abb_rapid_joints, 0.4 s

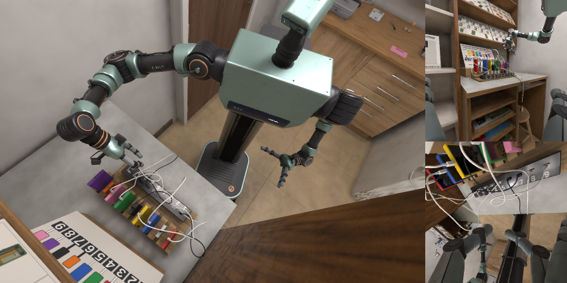R joints 11 69 107 106 -99 148, 407 -351 1130, -7 55 -83, -58 -70 -42, 60, tips 0 -14 145, 12 104 128, -12 22 147. L joints -54 22 95 147 -76 -60, 165 169 947, 56 -80 20, -81 -58 -5, 126, tips 0 96 132, 12 -103 128, -12 -103 128. Torso joints 807. Base. Camera 585 -100 1848, -44 -3 -90, -31 94 12
T_ROB_R: MoveAbsJ [10.6,68.6,106.6,105.8,-98.6,147.6], vmax, fine, tool0;
T_ROB_R: g_MoveTo 60.2;
T_ROB_R: Set_thumb [0.0,-14.3,145.2];
T_ROB_R: Set_index [11.5,103.6,128.2];
T_ROB_R: Set_middle [-11.5,22.3,146.6];
T_ROB_L: MoveAbsJ [-53.9,22.0,95.3,146.8,-75.9,-60.5], vmax, fine, tool0;
T_ROB_L: g_MoveTo 126.1;
T_ROB_L: Set_thumb [0.0,96.1,132.4];
T_ROB_L: Set_index [11.5,-103.3,128.0];
T_ROB_L: Set_middle [-11.5,-103.3,128.0];
Set_torso [806.7];
Set_base [0.0,0.0,0.0];

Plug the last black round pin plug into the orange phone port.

T_ROB_R: MoveAbsJ [1.7,65.6,116.0,109.7,-97.0,143.4], vmax, fine, tool0;
T_ROB_R: g_MoveTo 60.0;
T_ROB_R: Set_thumb [0.0,-14.8,145.1];
T_ROB_R: Set_index [11.5,103.6,128.3];
T_ROB_R: Set_middle [-11.5,22.4,146.6];
T_ROB_L: Set_thumb [0.0,96.0,132.5];
T_ROB_L: Set_index [11.5,-103.4,127.9];
T_ROB_L: Set_middle [-11.5,-103.4,127.9];
Set_base [0.0,-0.1,0.0];
